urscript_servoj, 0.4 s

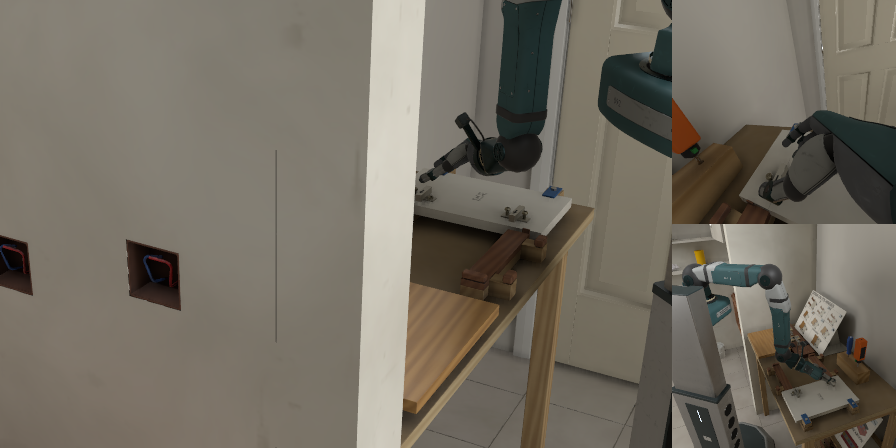R joints 89 82 99 -63 67, 106 -582 93, 56 -59 -58, -72 -69 0, 41, tips 15 8 124, 15 85 125, 7 44 74. Torso joints 921. Base. Camera 1018 1067 825, -37 -84 -41, -92 39 2
servoj([1.5547, 1.4236, 1.7266, -1.0980, 1.1687])
rq_move(146)
set_thumb([0.015, 0.008, 0.124])
set_index([0.015, 0.085, 0.125])
set_middle([0.007, 0.044, 0.074])
set_torso([0.921])
set_base([0.000, 0.000, 0.0000])

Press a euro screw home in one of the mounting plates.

servoj([1.5429, 1.4317, 1.6926, -1.0775, 1.1756])
rq_move(145)
set_index([0.015, 0.086, 0.125])
set_base([0.000, 0.000, 0.0001])
